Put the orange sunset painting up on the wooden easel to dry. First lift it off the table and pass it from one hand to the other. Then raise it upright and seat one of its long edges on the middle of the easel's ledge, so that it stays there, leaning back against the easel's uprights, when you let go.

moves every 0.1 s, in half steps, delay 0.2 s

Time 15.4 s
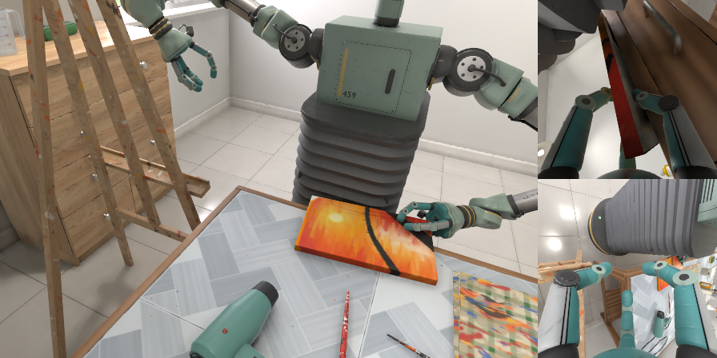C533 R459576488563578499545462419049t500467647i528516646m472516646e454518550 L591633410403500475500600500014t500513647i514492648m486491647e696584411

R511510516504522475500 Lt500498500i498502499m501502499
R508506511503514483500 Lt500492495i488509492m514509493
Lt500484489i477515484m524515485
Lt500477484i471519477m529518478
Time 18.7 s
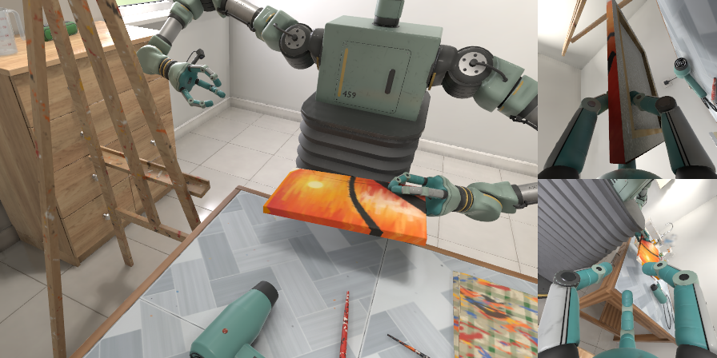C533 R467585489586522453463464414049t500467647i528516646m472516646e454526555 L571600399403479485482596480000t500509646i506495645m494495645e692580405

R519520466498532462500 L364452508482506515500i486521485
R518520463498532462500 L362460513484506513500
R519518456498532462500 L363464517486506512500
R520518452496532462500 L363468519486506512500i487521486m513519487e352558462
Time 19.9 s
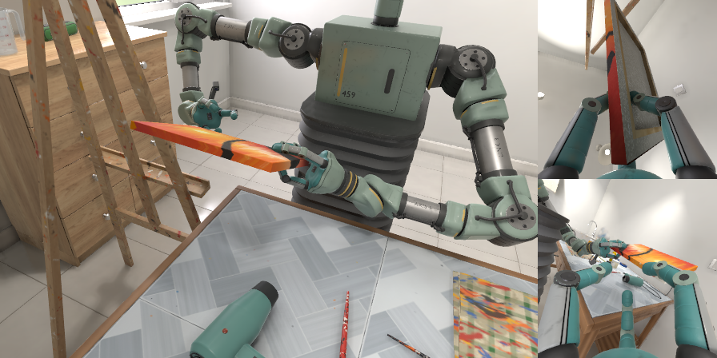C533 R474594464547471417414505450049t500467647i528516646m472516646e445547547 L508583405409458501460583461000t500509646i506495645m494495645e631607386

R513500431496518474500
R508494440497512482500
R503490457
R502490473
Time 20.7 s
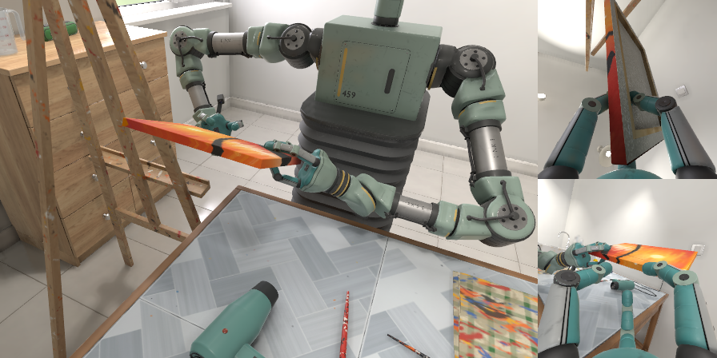C533 R476594447527460413410522462049t500467647i528516646m472516646e441563538 L505583405410457502460583460000t500509646i506495645m494495645e626608386

Li489521487m511520487
R502496500
R505494491500502500500
R507490479498504500500
R508482460498508498500
R507476442498508498500
R502468429498508498500
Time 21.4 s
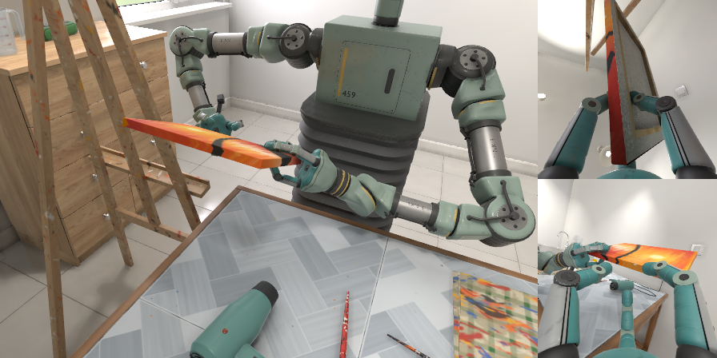C533 R476593445526459412410522463049t500467647i528516646m472516646e441564537 L505583405410457502460583460000t500509646i506495645m494495645e627608386

R497464421t500505500i497499501m503498501 L502496502500500502500
R493462422i497498501
R492462424t500505500i496498500m504498500
R493466432t500505500i495497500m505497500
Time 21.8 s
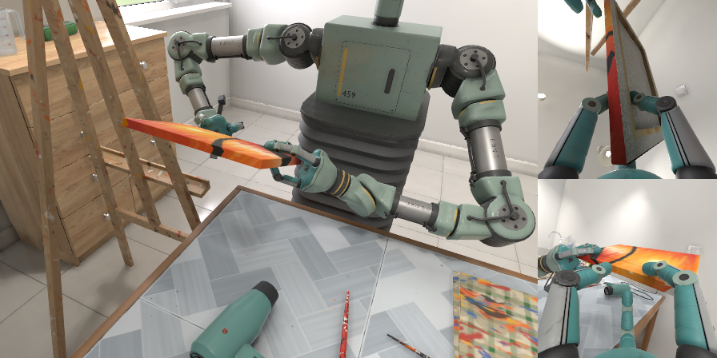C533 R476590435522458412408522466049t500468647i528516646m472516646e440567533 L505583405410457502460583460000t500509646i506495645m494495645e627608386

R494470442t500505500i495497500m505497500
R495476458t500505500i495497500m505497500
R497482470t500505500i495497500m505497500 L502496502
Rt500505500i495497500m505497500
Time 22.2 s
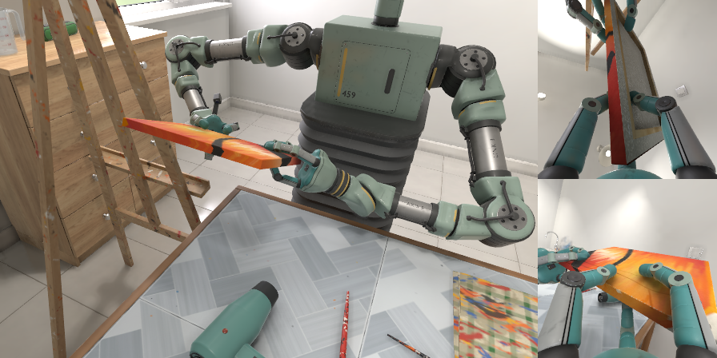C533 R474584423522458412408522466035t500475647i522513647m478513647e439569528 L505583405410457502460583461000t500509646i506495645m494495645e626608386

R501492492t500505500i495497500m505497500
Rt500505500i495497500m505497500
Rt500505500i495497500m505497500
Rt500505500i495497500m505497500 Lt500473481i490521487
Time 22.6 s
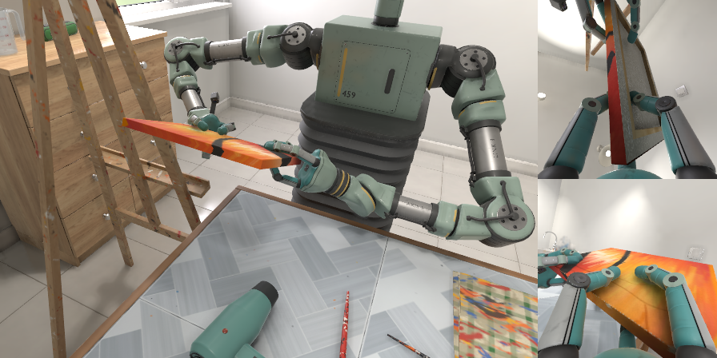C533 R474583420522458412408522467024t500481647i517510647m483510647e438570527 L505583405410457502460583461000t500509646i506495645m494495645e626608386

Rt500505500i495497500m505497500
Rt500505500i495497500m505497500
Rt500506500i495497500m505497500
Rt500506499i494497499
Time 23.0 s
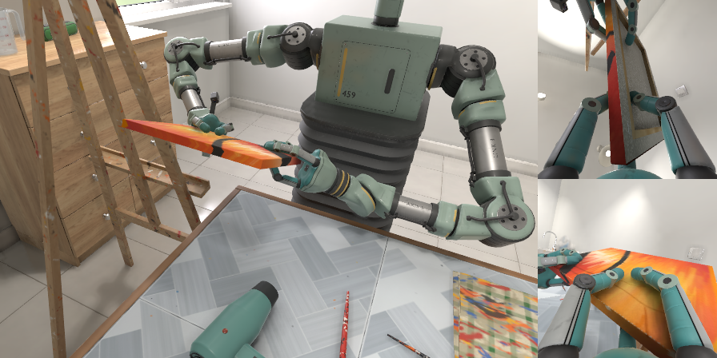C533 R474582419522458412408522467010t500487647i511507647m489506647e438570527 L505583405410457502460583461000t500509646i506495645m494495645e626608386

Rt500507499i499500499m501499499
Rt500506497i493497496m508495495
Rt500513492i483491488m519489487
Rt500520486i474485480m529483478
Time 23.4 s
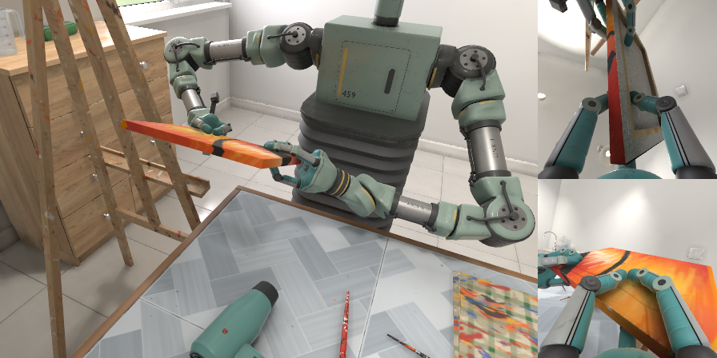C533 R474582420522458412408522467004t500492647i508504647m489506648e438569527 L505583405410457502460583460000t500509646i506495645m494495645e626608386

Rt500522485i473485478m531482475
hold
hold
Rt500516490i480490486m524486483 Lt500485491i493509494m507508494
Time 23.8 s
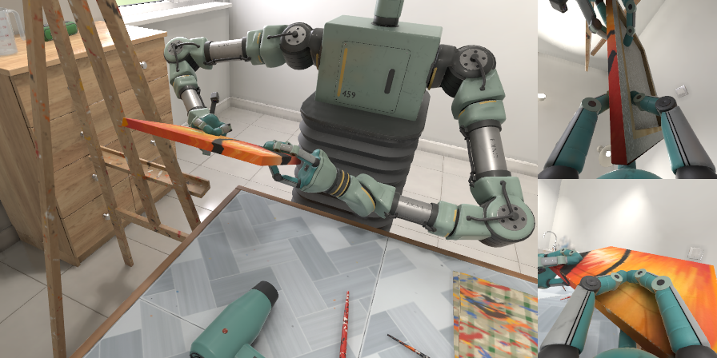C533 R474582419522458412408522467000t500493646i505502645m491505647e438570527 L505583405410457502460583460000t500509646i506495645m494495645e626608386

Rt500515491i482491487m523487484 Lt500499500i499500500m501500500
Lt500501500i501499500m499499500
Lt500503500i503499500m497499500
Rt500516490i480490486m524486483 Lt500503499i504499499m497499499
Rt500519488i478488483m527485480 Lt500508500i509497500m492497500
Rt500521487i475487480m529483477 Lt500518500i516493501m484493501
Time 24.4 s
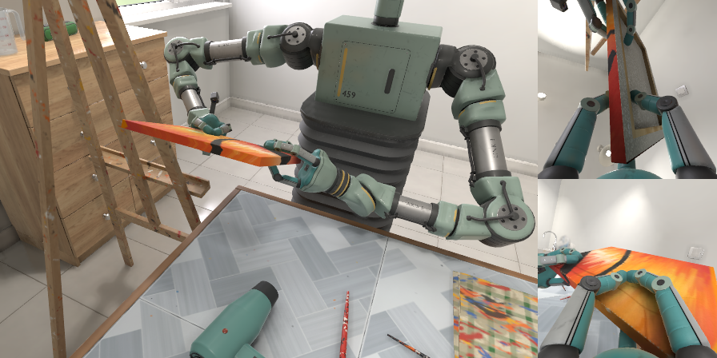C533 R474583420522458412408522467000t500493646i506502645m491505647e438569527 L505583405410457502460583460006t500511647i507493646m492493646e626608386

Rt500519488i477488482m528484479 L502498502t500528499i521489501m478489501
Rt500515491i481491487m523487484 Lt500521500i517491501
Lt500509500i511494500
hold
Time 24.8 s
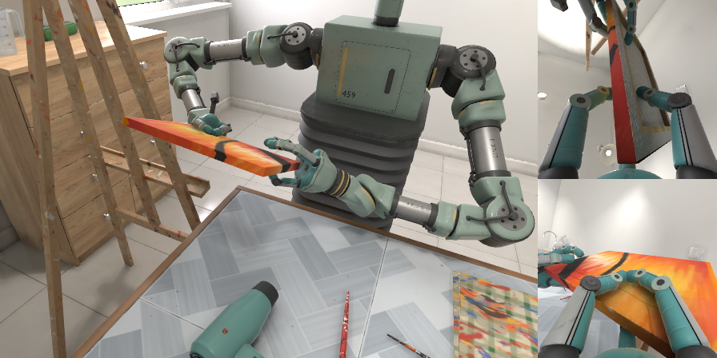C533 R474583420522458412408522467000t500493646i506502645m491505647e438569527 L505583405410457502459582460035t500528646i521487646m479487646e626608386

hold
hold
Lt500499500i501500500
hold
L502500500
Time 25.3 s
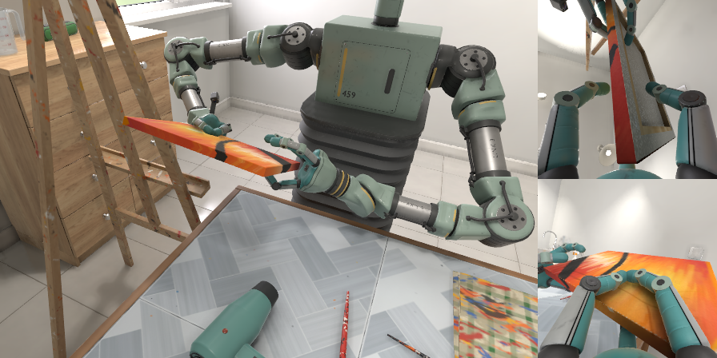C533 R474583420522458412408522467000t500493646i506502645m491505647e438569527 L505583405410457502460582461058t500537646i532481646m468481646e626608386

L502504500
L501508496
L504514497
L508518499
L519524507
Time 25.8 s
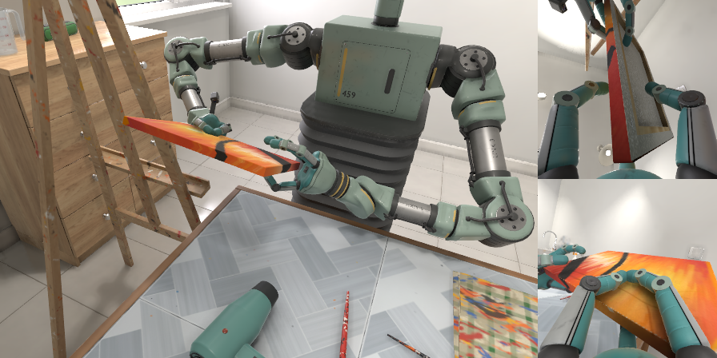C533 R474583420522458412408522467000t500493646i506502645m491505647e438569527 L505584405410457502460582460058t500537646i532482646m468481646e626608386

R503496504500500502500 L535528518
R499494516503498506500 L554528521
R496490535508494511500 L570524519
R489486559513490520500 L581512499500500500500e573484498
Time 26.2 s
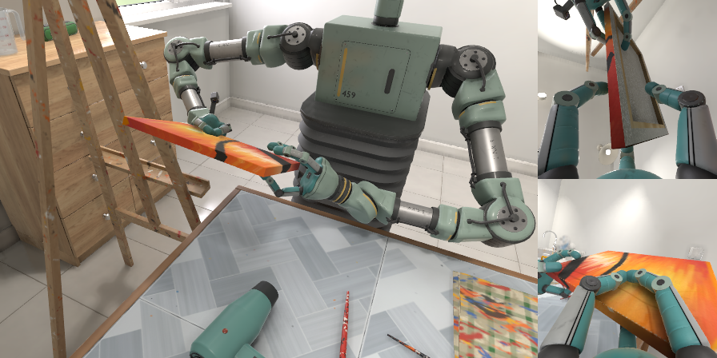C533 R474583420522459412408522467000t500493646i506502645m491505647e438569527 L508588406410457502460583461058t500537646i532482646m468481646e628609387

R483480580521486527500 L588496471e583460484
R477478595524482533500 L587482447e583440474
R474476602526480534500t500517489i478489484m525485481e546396604 L579474436e577434475
R474480602528478536500t500519487i476488481m527483478 L562474443e560442480
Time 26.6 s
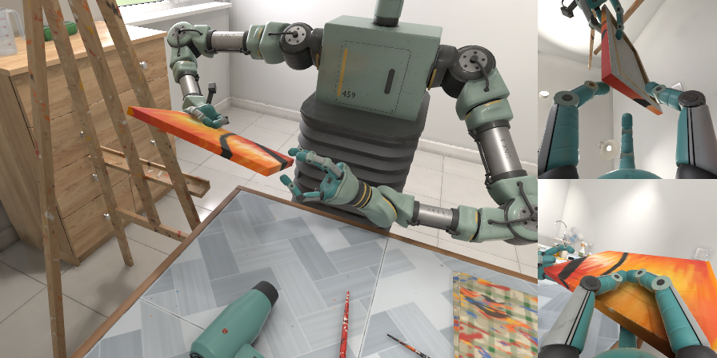C533 R471581431533471410408513462000t500493646i506502645m491505647e441556540 L522590404410457502460583461058t500537646i532482646m468481646e644606387

R474484598528478536500t500521486i474487479m530482476 L542480461e538460488
R473486594528476536500 L525488478e521478492
R472486590528476536500 Le508490497
R474486585528474534500
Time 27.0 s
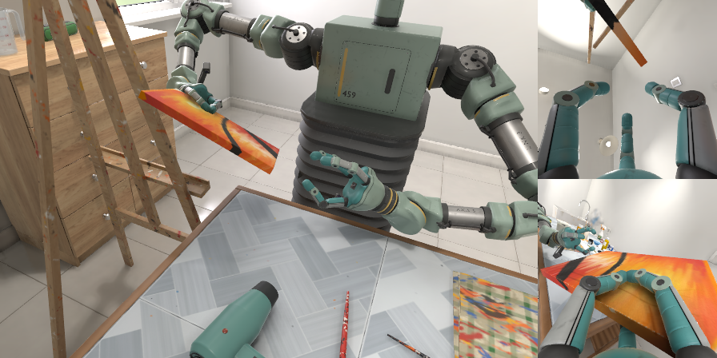C533 R468579445546491412411503454000t500493646i506502645m491505647e448544552 L530587397410457502460583461058t500537646i532482646m468481646e651599385

R475488581528474534500
R474490577528472534500
R474492573526472534500
R473494569526470532500
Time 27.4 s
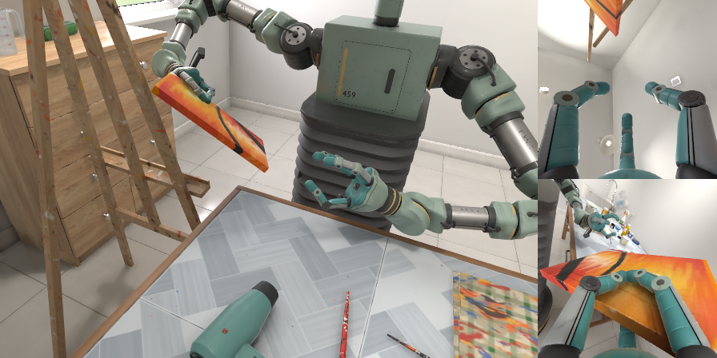C533 R463578459557514419419494442000t500493646i506501645m491505647e455531558 L531587396410457502460583461058t500537646i532482646m468481646e652598384

R473494567526470532500
R474496563526470532500
R474498561524470535500 L502496502
R475500557524470533500
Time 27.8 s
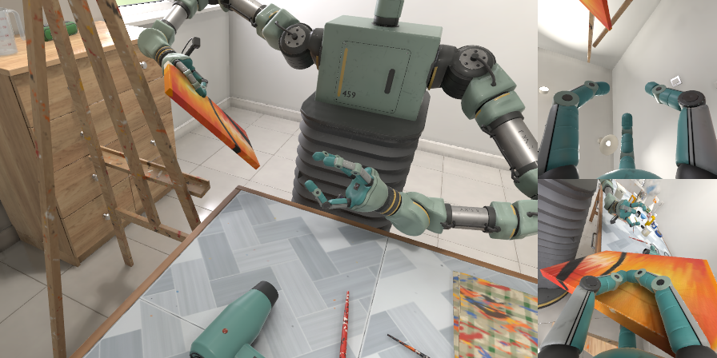C533 R459578471564536433431490429000t500493646i506501645m491505647e458522558 L531587396410457502460583461058t500537646i532482646m468481646e652598384

R475500555524470533500
R474500551524470533500
R474502549524468533500
R475504547524468533500
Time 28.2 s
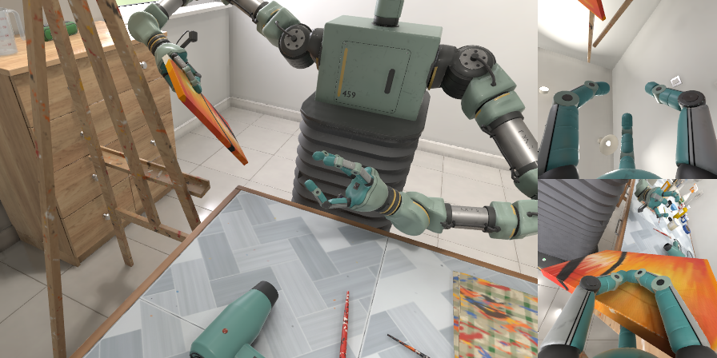C533 R453580481565559452448489415000t500493646i506501645m491505647e460514555 L531587396410457502460583461058t500537646i532482646m468481646e652598384

R475506545524468533500
R475506543522468533500
R476508540522468533500
R476508536522468533500
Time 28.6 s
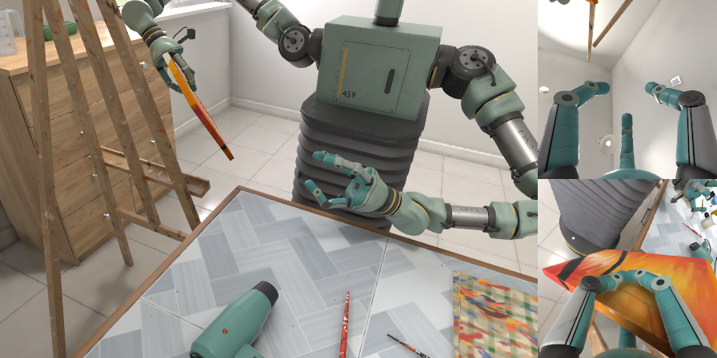C533 R449581488560574469463492407000t500493646i506501645m491505647e460510552 L531587396410457502460583461058t500537646i532482646m468481646e652598384

R475510534520468535500
R475512533520468535500
R477514530520466535500
R477514530520466533500
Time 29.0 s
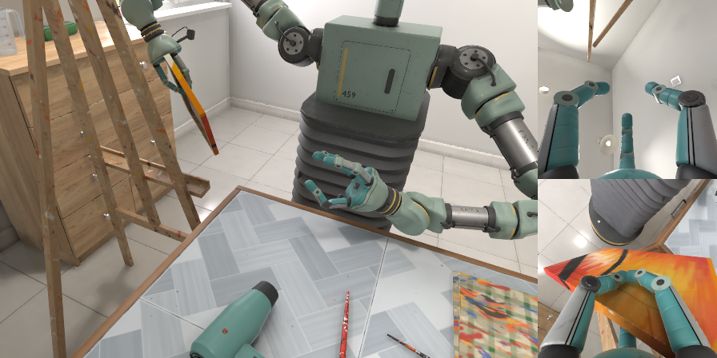C533 R444584495547588491484499401000t500493646i506501645m491505647e462503546 L531587396410457502460583461058t500537646i532482646m468481646e652598384

R476514528520466533500
R476514528520468535500
R478516524518468536500e509478480
R478516524518468536500
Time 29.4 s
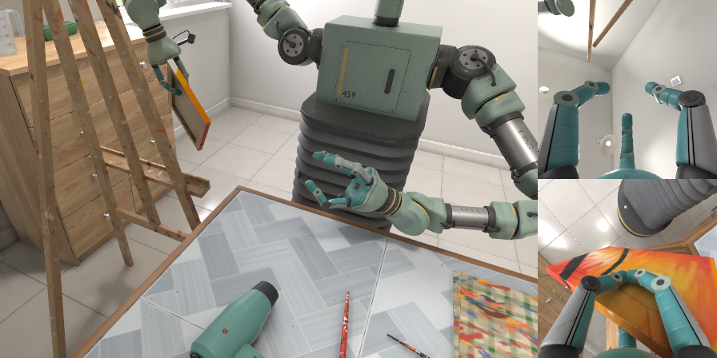C533 R440587500532594506500507400000t500493646i506501645m492505647e463499543 L531587396410457502460583461058t500537646i532482646m468481646e652598384

R477518520518468536500
R477518520518468536500
R477520518516468536500
R477522518516466536500
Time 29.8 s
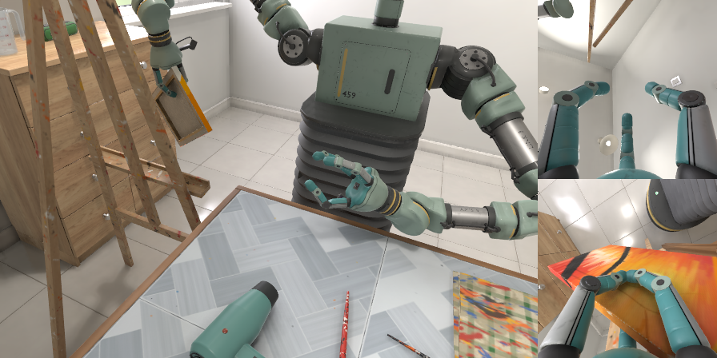C533 R435590504511597520515519403000t500493646i506501645m492505647e464495540 L531587396410457502460583461058t500537646i532482646m468481646e652598384

R476522516516466536500
R478522516516468538500
R478524512516468538500e485506482
R478526512514468538500e476520492
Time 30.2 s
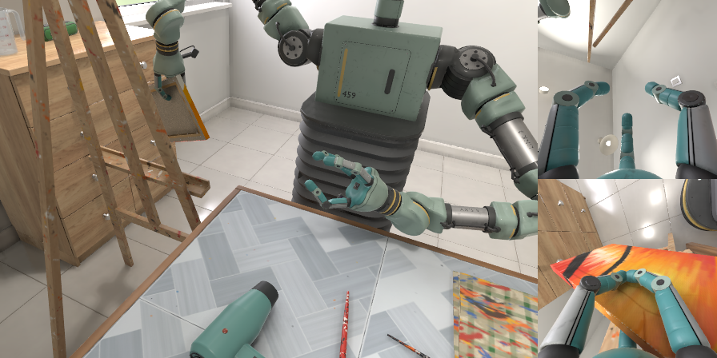C533 R429595507484594530528533410000t500493646i506501645m492505647e465492535 L531587396410457502460583461058t500537646i532482646m468481646e652598384

R477526510514468536500e468536505
R475526506512468537500e464540500
R476528500512470535500e460542488
R473530486509476529500e455542471
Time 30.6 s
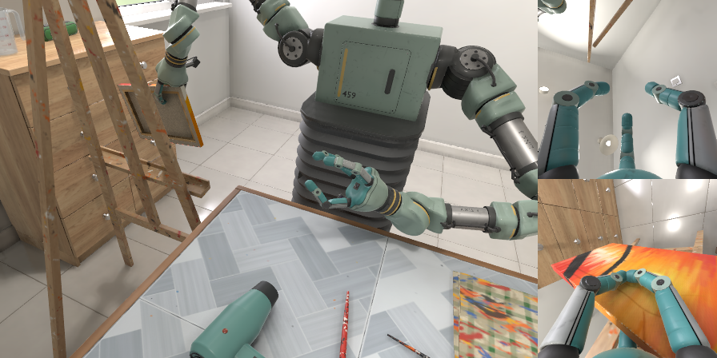C533 R425599509463587532535545418000t500493646i506501645m492506647e462494534 L531587396410457502460583461058t500537646i532482646m468481646e652598384

R473532470508482521500
R475532460504490513500
R477528457
R484520464
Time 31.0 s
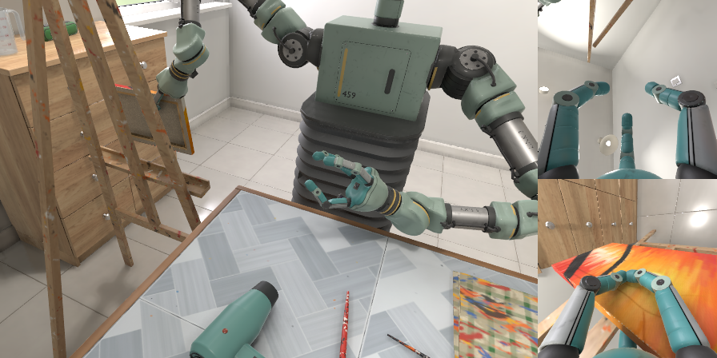C533 R420604506446579531538555425000t500493646i506501645m492506647e456501532 L531587396410457502460583461058t500537646i532482646m468481646e652598384

R490510477
R496502488
hold
hold
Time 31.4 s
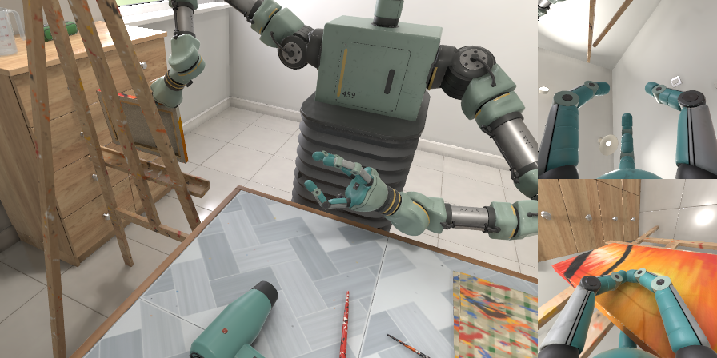C533 R417608500445578531537556426000t500493646i506501645m492506647e450507526 L531587396410457502460583461058t500537646i532482646m468481646e652598384

hold
R501504496496500503500
R500512490495500505500
R497524482491502506500
R494534479487504508500
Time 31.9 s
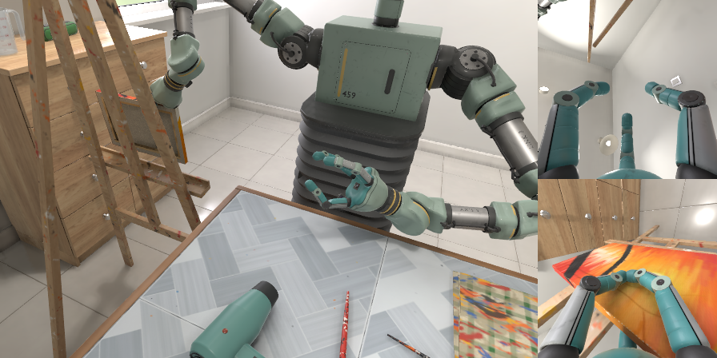C533 R417608500445578530537556426000t500493646i506501645m492506647e449508526 L531587396410457502460583461058t500537646i532482646m468481646e652598384

R494540479487506508500e471552497
R497544484489504508500e473552494
R501538492493502505500e479544493
R502532500e483536497
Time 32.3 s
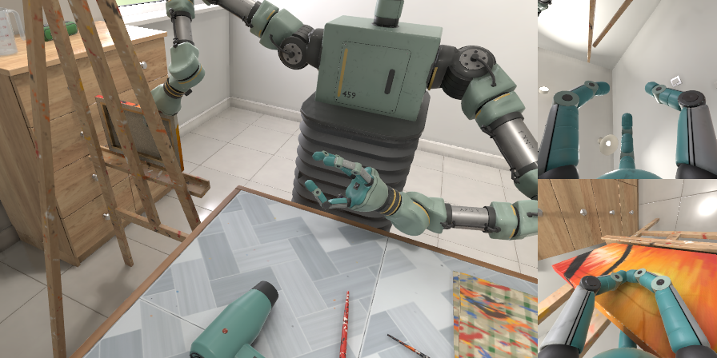C533 R416614497442577527534552422000t500493646i506501645m492506647e446514526 L531587396410457502460583461058t500537646i532482646m468481646e652598384

R502522502e488526500
R503516504498500500500t500516490i479490485m523486483e492518499
R504508501498500498500t500506497i492496496m508495495e496512501
Rt500499500i501500500m499500500
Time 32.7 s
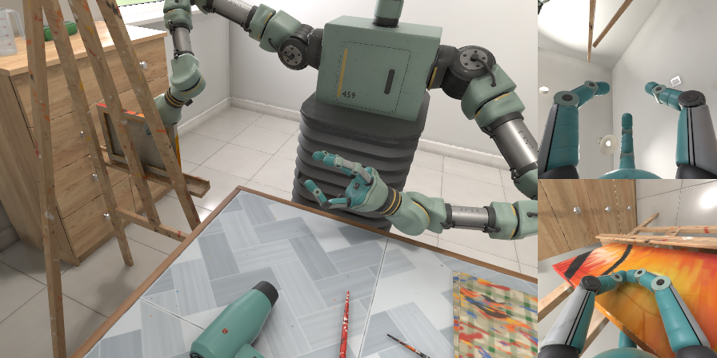C533 R415620496441577525532550420000t500493646i506501645m492506647e443520526 L531587396410457502460583461058t500537646i532482646m468481646e652598384

R502500500497498496500t500498500i502501500m498501500
R502500498497496496500t500497500i503502500m498502500
R499498496495494493500t500497499i503503499m498502499
R501496494490492491500t500489500i511508501m490506499
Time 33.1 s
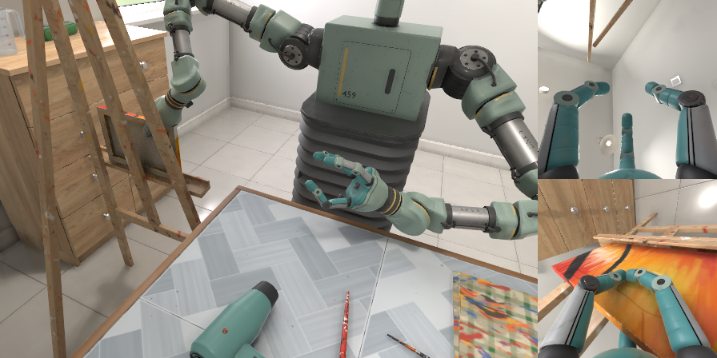C533 R416621496442578524533549419004t500490647i508501646m489506648e442521526 L531587396410457502460583461058t500537646i532482646m468481646e652598384

R500494490488490488500t500481500i518513501m484509499e514494534
R500492488486488486500t500477501i521514502m481510500e515498544
R500492486485488484500e517496542
R498492486483488483500t500491500i509506500
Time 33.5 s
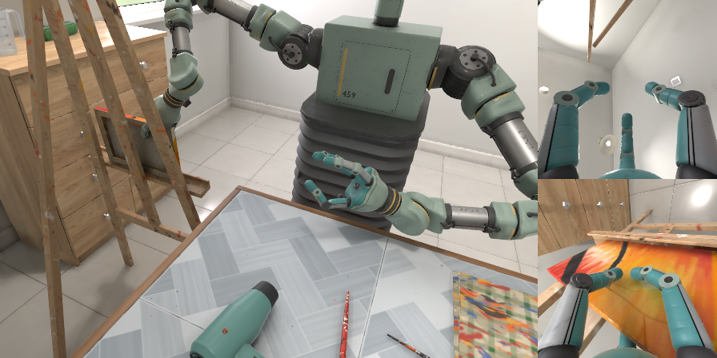C533 R415621494445581518538544419023t500480646i516508646m482511647e444520529 L531587396410457502460583461058t500537646i532482646m468481646e652598384

R497494484483488483500
R499494484483486483500
R499494484483486483500
R500492486483486483500
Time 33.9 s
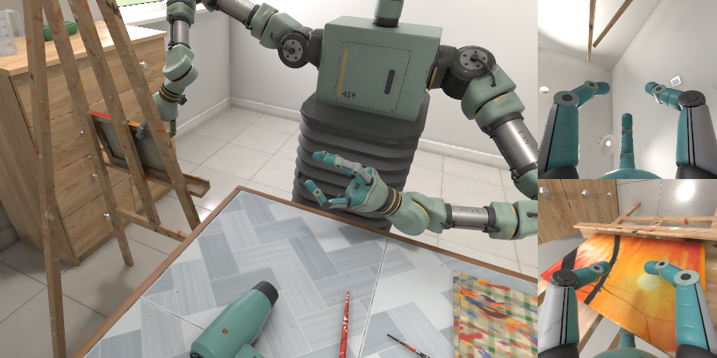C533 R415621492452587508547533419057t500464647i531518647m469518647e447519536 L531587396410457502460583461058t500537646i532482646m468481646e652598384

R498492486485488482500
R498494486485488484500
R500496488488490486500
R500494490488492490500
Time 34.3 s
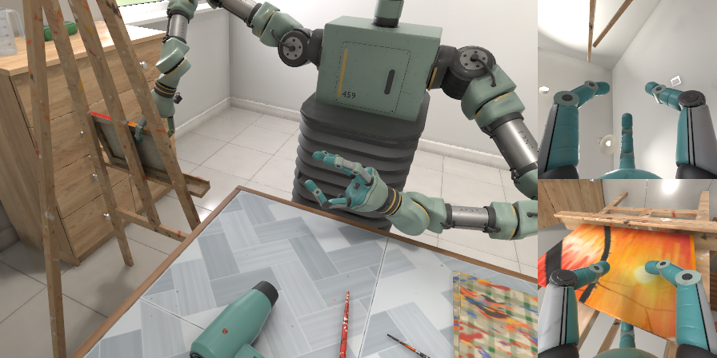C533 R415621488462592495557519420057t500463647i532518646m468518647e450516540 L531587396410457502460583461058t500537646i532482646m468481646e652598384

R501494494493494493500
hold
R502496500
hold
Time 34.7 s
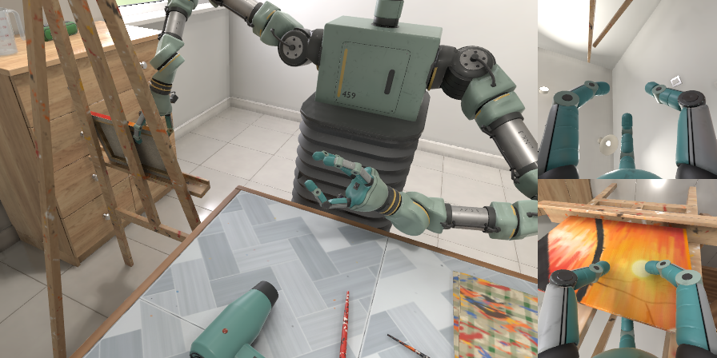C533 R414620486467594488561512422057t500463647i532518646m468518647e451516541 L531587396410457502460583461058t500537646i532482646m468481646e652598384

hold
R500488500
R500478500
R497460496
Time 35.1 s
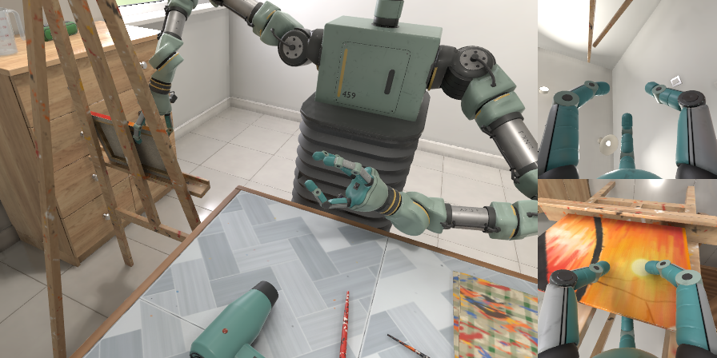C533 R414620486468594488562511422057t500463647i532518646m468518647e451515541 L531587396410457502460583461058t500537646i532482646m468481646e652598384

R497446496e517462493
R498436498e523452494
R501432504e530448497
R510434521
